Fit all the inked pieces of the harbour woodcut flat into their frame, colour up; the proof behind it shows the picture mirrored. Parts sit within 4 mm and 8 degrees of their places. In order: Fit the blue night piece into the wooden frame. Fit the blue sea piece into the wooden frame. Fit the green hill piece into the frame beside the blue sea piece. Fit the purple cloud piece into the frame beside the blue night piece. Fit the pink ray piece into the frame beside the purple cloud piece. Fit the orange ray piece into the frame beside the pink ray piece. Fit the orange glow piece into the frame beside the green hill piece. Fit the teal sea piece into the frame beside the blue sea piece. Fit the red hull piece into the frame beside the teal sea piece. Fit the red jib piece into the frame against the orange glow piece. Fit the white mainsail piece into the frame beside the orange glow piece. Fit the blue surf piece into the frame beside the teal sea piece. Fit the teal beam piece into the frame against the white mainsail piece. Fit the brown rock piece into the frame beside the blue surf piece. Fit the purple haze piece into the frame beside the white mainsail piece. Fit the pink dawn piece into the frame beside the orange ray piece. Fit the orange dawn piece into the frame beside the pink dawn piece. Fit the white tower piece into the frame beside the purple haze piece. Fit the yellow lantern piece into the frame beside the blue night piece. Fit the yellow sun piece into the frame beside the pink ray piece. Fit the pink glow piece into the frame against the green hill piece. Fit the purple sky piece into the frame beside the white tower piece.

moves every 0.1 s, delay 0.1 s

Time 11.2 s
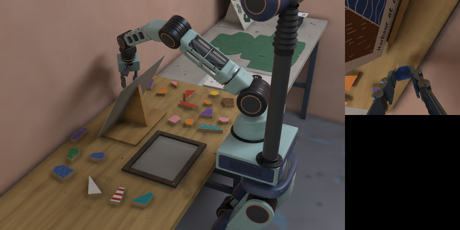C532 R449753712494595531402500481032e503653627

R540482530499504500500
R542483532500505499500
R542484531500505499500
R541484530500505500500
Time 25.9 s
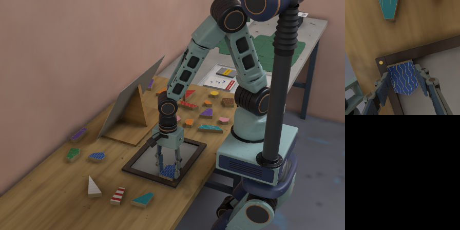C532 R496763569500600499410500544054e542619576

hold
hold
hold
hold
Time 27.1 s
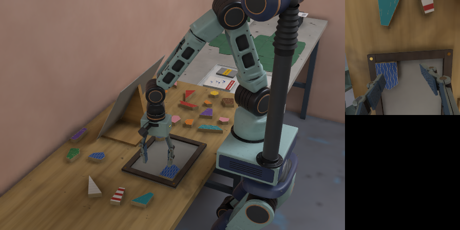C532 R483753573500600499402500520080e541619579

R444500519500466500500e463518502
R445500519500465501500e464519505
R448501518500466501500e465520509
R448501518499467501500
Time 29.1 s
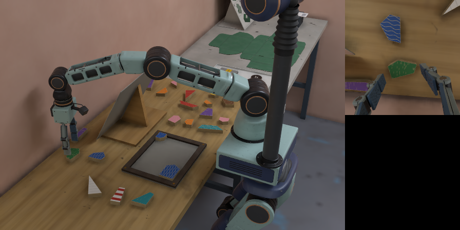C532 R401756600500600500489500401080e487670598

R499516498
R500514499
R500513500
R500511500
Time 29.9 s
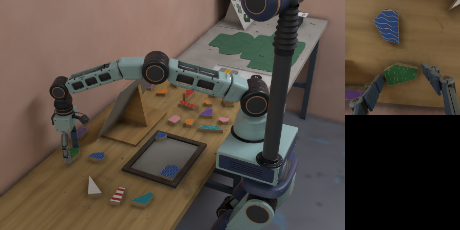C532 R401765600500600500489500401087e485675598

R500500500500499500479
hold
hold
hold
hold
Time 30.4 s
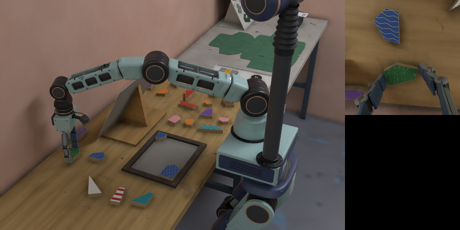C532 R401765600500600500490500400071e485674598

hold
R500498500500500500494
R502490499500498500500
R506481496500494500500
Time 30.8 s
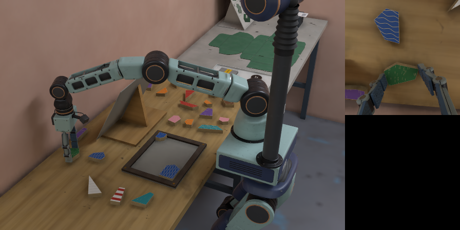C532 R401764600501600500491500400071e485674598

R519480488500484500500
R532485480500474500500
R538490476500470500500
R538494476500468499500
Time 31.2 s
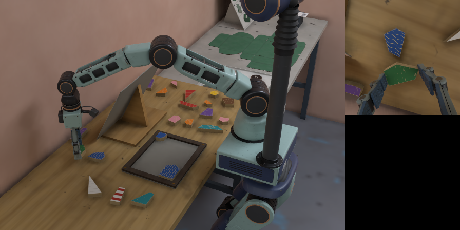C532 R411757593499600500520500402071e492659596

R537498477500468499500
R536500477500467499500
R534500478500467499500
R532500480500468498500
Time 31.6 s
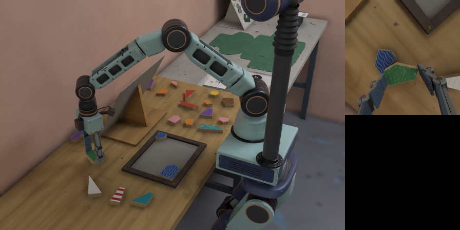C532 R427756583499600501565501424071e502644595

R533500480500468499500
R532499480499468499500
R532499479499467499500
R532500480500467499500
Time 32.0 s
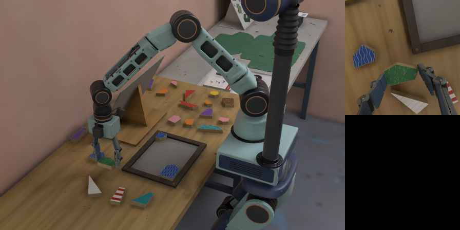C532 R442756574500600500594501465071e509637596

R532500481500468499500
R533499481500468499500
R534499483500468499500
R536500486499468500500
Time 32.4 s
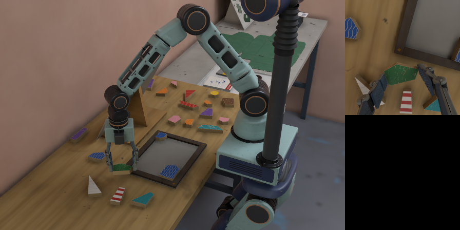C532 R456756566500600501599500515071e516631596

R538500490499468500500
R540499496500468499500
R539499509500467499500
R535499522499468499500e525487512
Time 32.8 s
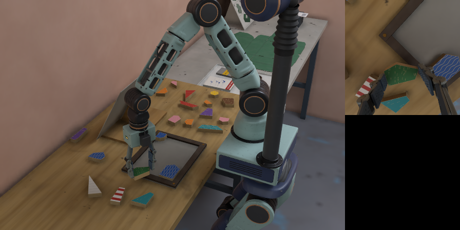C532 R473756564499600501580500561071e524625598

R528500528499473499500
R520501527500478499500
R514502521500484499500
R510502514500490500500
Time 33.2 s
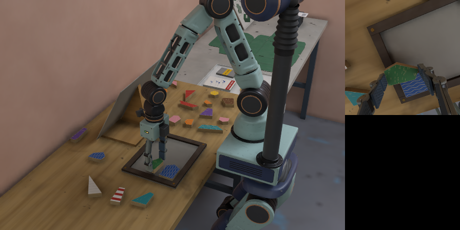C532 R484756575499600500551501586071e534621603

R505502507501495500500
hold
hold
hold
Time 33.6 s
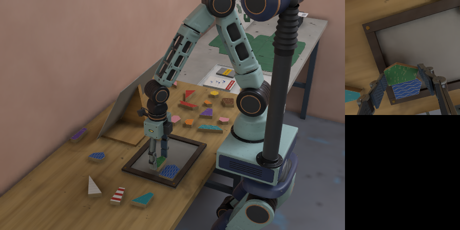C532 R486757578500600501545500589071e536620604

R500502500
R500505500500499500500
R500508500
R500509500
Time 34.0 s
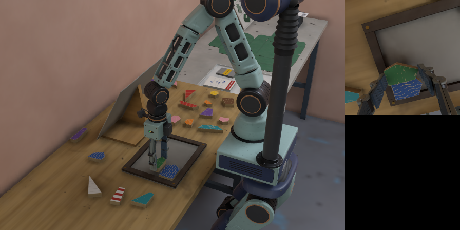C532 R486759578500600500544500590071e535620605

R500509500
R500509500
R501508499501500501500
R501507498
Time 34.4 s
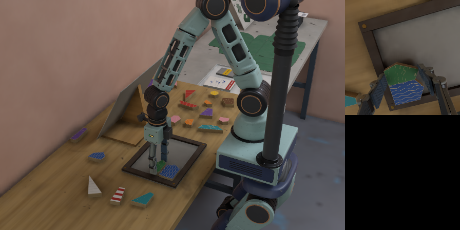C532 R486763578500600501544500590071e531622605

R501504498
hold
R500500500
hold
R500500500500500500510
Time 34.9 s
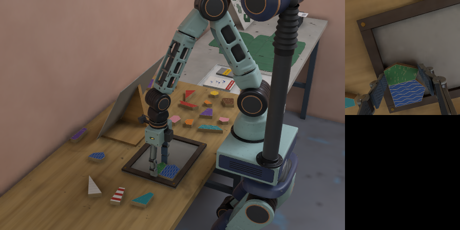C532 R487764577499600501544499590071e530623604

R500500500500500500506
hold
hold
R500498500
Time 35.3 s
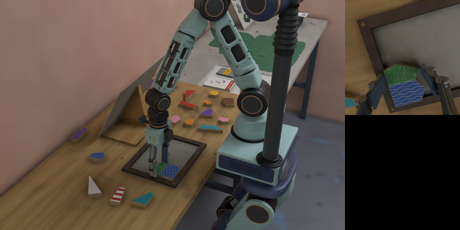C532 R487764577499600501544499590077e530623604

R501488502500503500500
R503477508500507500500
R509474524499515499500
R515478541499523499500
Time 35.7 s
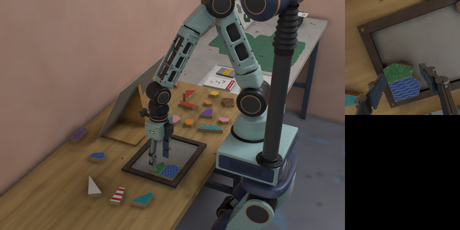C532 R488757580499600501551499586077e536620604

R519486553499528499500
R521494558500530499500
R521498559500532499500
R521500558500534499500
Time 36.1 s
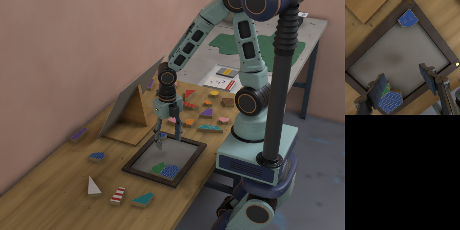C532 R496752604500600500583500556077e551615604

R522500558500535499500
R522500558500535499500
R521500556500535499500
R520501554500535499500
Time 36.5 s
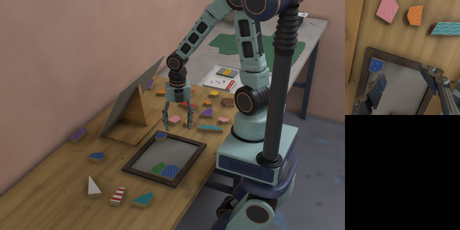C532 R505752629500600497600500507077e556615608

R520501554500535499500
R519500553500535499500
R519500553501535499500
R518501551501535500500
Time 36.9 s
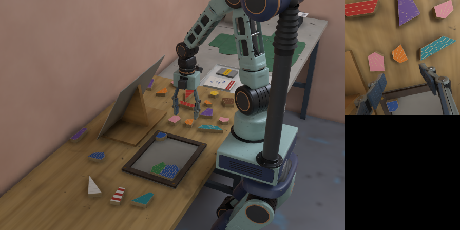C532 R513752653499600496589499454077e556616615

R518501551500535500500
R519500551500535500500
R518500550501535500500
R518500550501535500500
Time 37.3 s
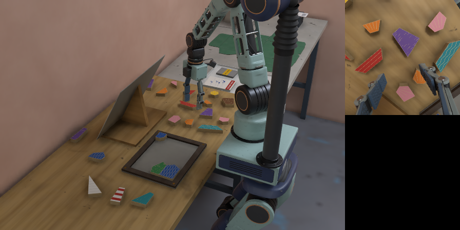C532 R521752675496600496553499415077e555619625

R519501551501535500500
R518501551501534500500
R517500551501534501500
R515500553501535501500
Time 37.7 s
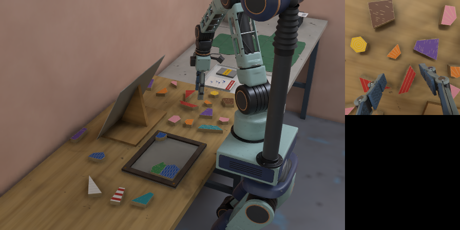C532 R528752698494600499501499400077e554624635

R506501553501535500500
R495501553502535500500
R478500547502534500500
R463500538502534500500
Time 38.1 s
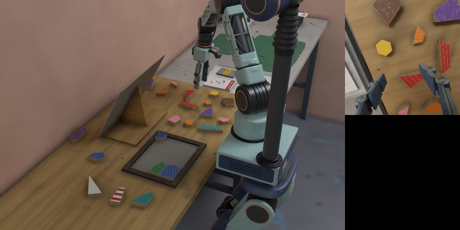C532 R529752721494600503449499414077e549632647

R449501527502535500500
R441501518502535500500
R437500511502535500500
R437500508502533500500
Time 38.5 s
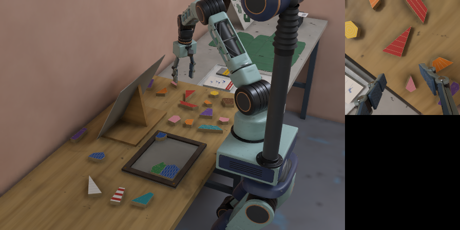C532 R506752732496600506413500451077e534643652

R438501507503532501500
R441502507502529501500
R449503506501524500500
R458505505501519500500
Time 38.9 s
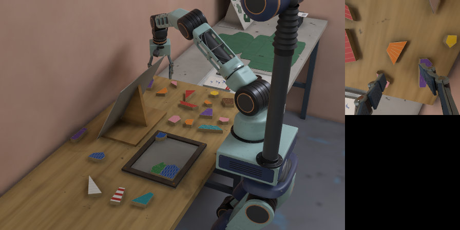C532 R480752734500600509400501496077e518657652

R470507504502514501500
R480507502501509501500
R491504501501504501500
hold
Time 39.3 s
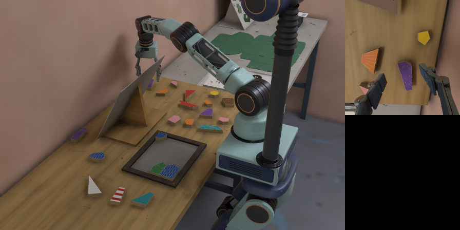C532 R468755735502599510401501515077e511671655

R500499501500500501500
hold
R500501501500500500500
R500500500500500500471
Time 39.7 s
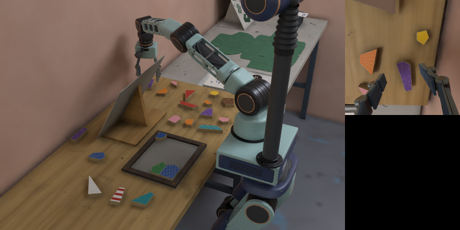C532 R468755736502599510401500515077e511671655

R499503501
R498508503
R498511503501500500500
R498513502
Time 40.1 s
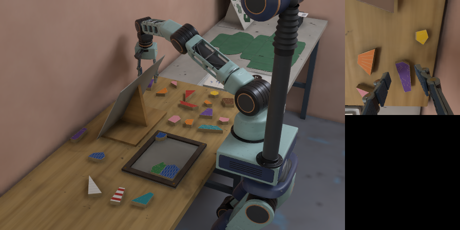C532 R467757736502599510401500515050e511673656

R498512501
R500512501
R500511501
R500509500
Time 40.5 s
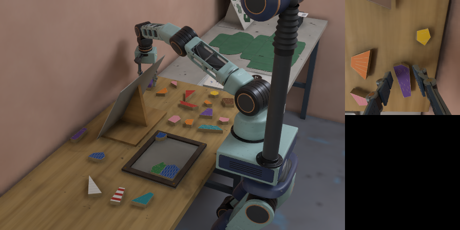C532 R467763737502599511401500515048e511676656

R500505500
hold
hold
R500500500500500500479
hold
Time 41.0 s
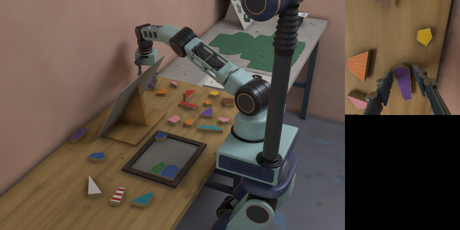C532 R467765737502599511401500515048e510677657

hold
hold
hold
hold
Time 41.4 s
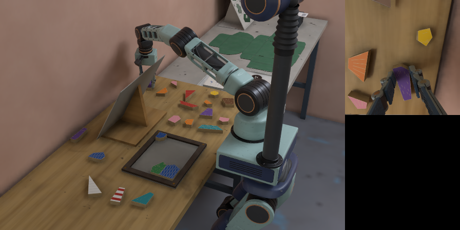C532 R467765737502599511401500515032e510677657

R501494499500498500500
R504483498500494500500
R514477495500486500500
R530481490499475500500
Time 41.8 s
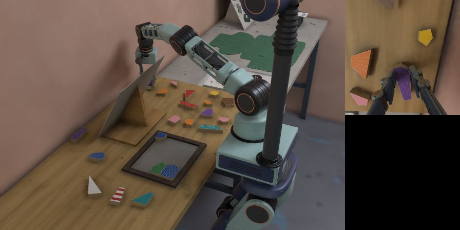C532 R468761737501599511401500511032e511674656

R541488486499468500500
R542494485499465500500e524458490
R540497486499465499500e525468494
R537499487499465499500
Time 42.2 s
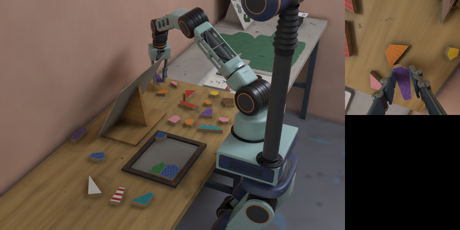C532 R483756732495599511406499466032e520654651

R537499487499464499500
R536500487499465499500
R535500487499465499500
R534500488499465500500
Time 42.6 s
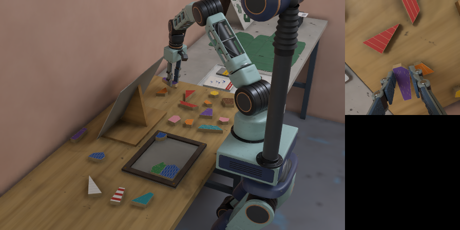C532 R499755726492599507436500423032e533643651

R534500488499464500500
R534500487500465500500
R533499485500465500500
R532499482499465500500
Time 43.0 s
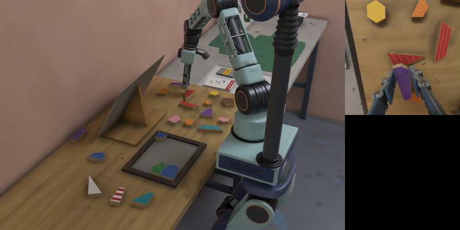C532 R514755721490599502485501401032e546637651

R529500478499465500500
R524500473499465500500
R519500467500464500500
R510500462500464500500
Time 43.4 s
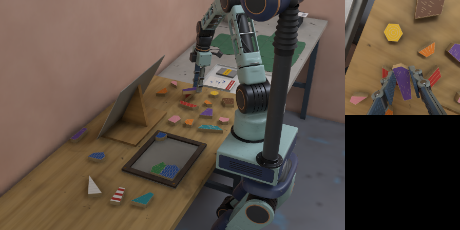C532 R527755711490599497538501407032e557632649

R499499459499465500500
R489499456499465499500
R480500453499471500500
R472500450499482500500
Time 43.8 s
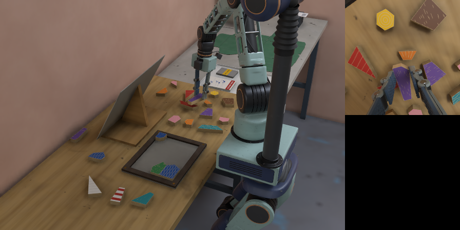C532 R528755693493599492580501440032e561626641

R467499448500491500500
R465499447
R466500448
R466500448
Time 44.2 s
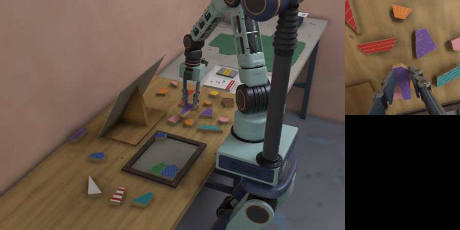C532 R515755671495600492590501456032e556621631

R465500447
R466500448
R465500447
R467500449
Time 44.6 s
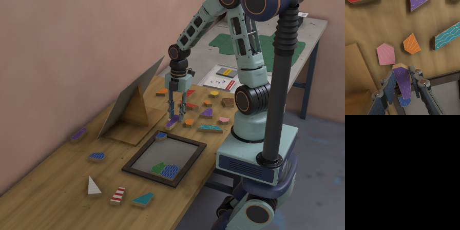C532 R500755647495600492590501455032e551619622

R470500454
R474501461
R480502470
R486502479499500500500
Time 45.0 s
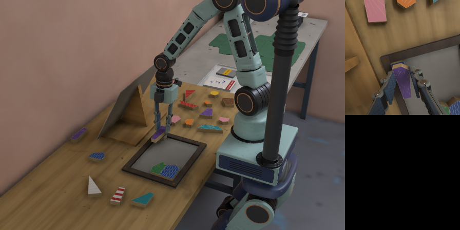C532 R487756627495600492589501455032e545619617

R491502488
R496501495
hold
hold
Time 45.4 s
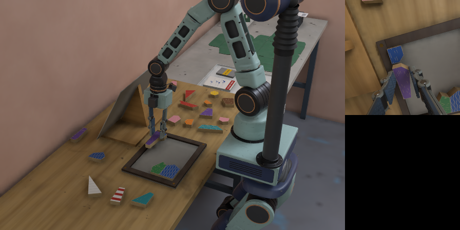C532 R483756620495600491589500455032e542620616

hold
R499503500497500502500
R499505500494501504500
R499505501
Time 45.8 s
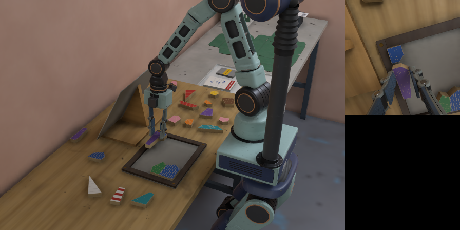C532 R483757620494599489589501455032e542620617

R500504500
R500504500500500500500
R500506500
R500507500
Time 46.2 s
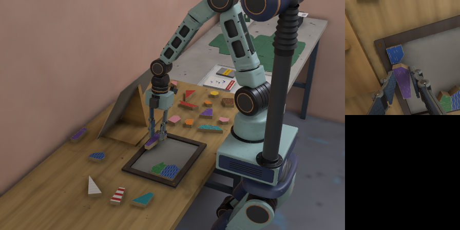C532 R483759620492599486589501455032e542621620

R500507500
R499507501
R499507503
R499504502
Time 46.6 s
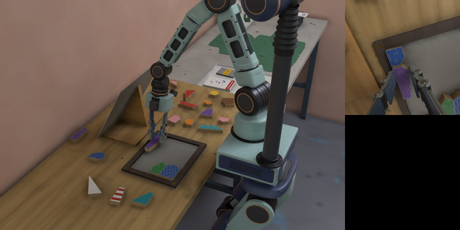C532 R483762620492599486589501455032e539623622

hold
hold
R500500500500500500524
hold
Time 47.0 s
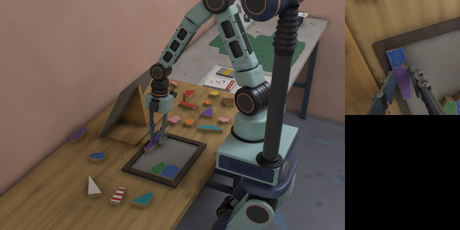C532 R482763621492599486589501455032e539623623

hold
hold
hold
hold
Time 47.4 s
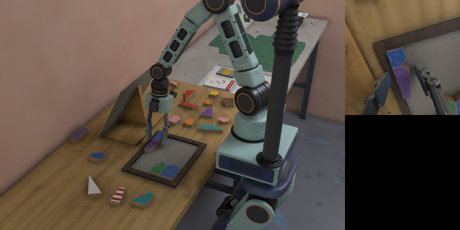C532 R482763621492599485589501455056e539623623

R500494501
R500483501
R507477506
R519476515
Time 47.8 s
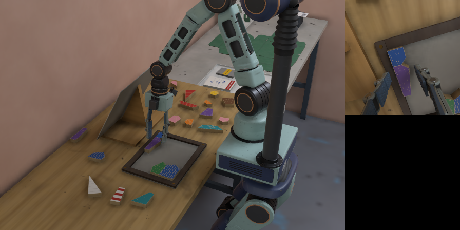C532 R483758621492599486589501455056e543621620

R527482526
R529492535
R526499542501501499500
R520501546503504497500
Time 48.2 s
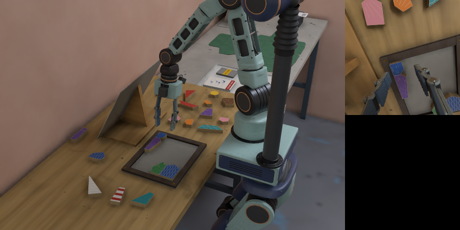C532 R493752632491599486589501455056e551618619

R516501549506507496500
R513502549507508495500
R510502545507507495500
R508504538506506495500
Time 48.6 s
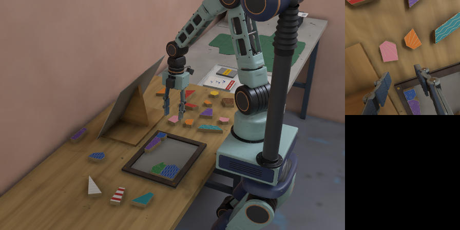C532 R500753653495600493585500447056e552619623

R506505529505505496500
R504507519503503498500
R502506509502501499500
R501503503
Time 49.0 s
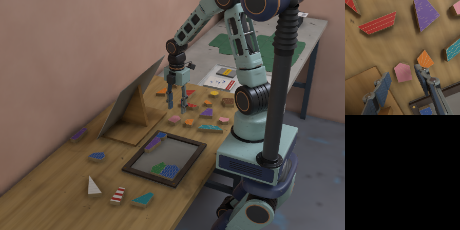C532 R502755666500600499581499441056e549622628

hold
hold
R500507500
R500514500
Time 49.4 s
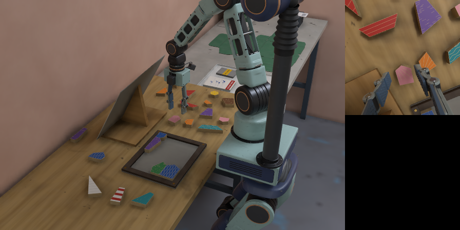C532 R503755667500600500581500441056e549622628

R501517500
R501515499
R500513499
R500510500
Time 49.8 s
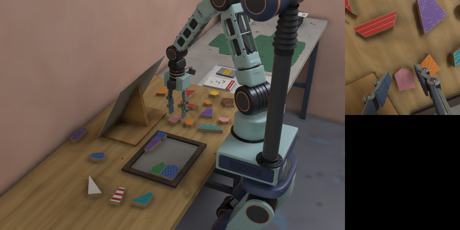C532 R503762667500600500581500441056e546624632

R500506500
hold
hold
hold
